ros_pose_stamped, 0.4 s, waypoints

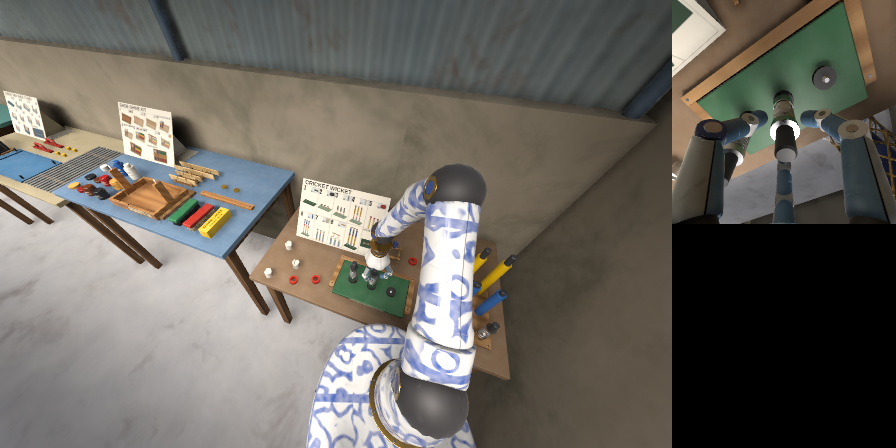R 465 11 125, -1 -2 -100, -99 -16 2, 44, tips 0 -30 147, 26 15 146, -26 15 146. Base. Camera 19 152 917, 66 2 -75, 2 -100 0
pose: {position: {x: 0.4648, y: 0.0111, z: 0.1245}, orientation: {x: 0.763, y: -0.647, z: 0.002, w: 0.012}}
gripper: {position: 0.0436}
thumb: {thumb_x: 0.0000, thumb_y: -0.0299, thumb_z: 0.1466}
index: {index_x: 0.0256, index_y: 0.0153, index_z: 0.1463}
middle: {middle_x: -0.0255, middle_y: 0.0151, middle_z: 0.1465}
base: {forward: 0.0000, left: 0.0000, turn_left: 0.000}

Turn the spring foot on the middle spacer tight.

pose: {position: {x: 0.4646, y: 0.0113, z: 0.1246}, orientation: {x: 0.759, y: -0.651, z: 0.001, w: 0.012}}
gripper: {position: 0.0370}
thumb: {thumb_x: 0.0000, thumb_y: -0.0244, thumb_z: 0.1466}
index: {index_x: 0.0216, index_y: 0.0128, index_z: 0.1463}
middle: {middle_x: -0.0210, middle_y: 0.0121, middle_z: 0.1465}
base: {forward: 0.0001, left: 0.0001, turn_left: 0.000}
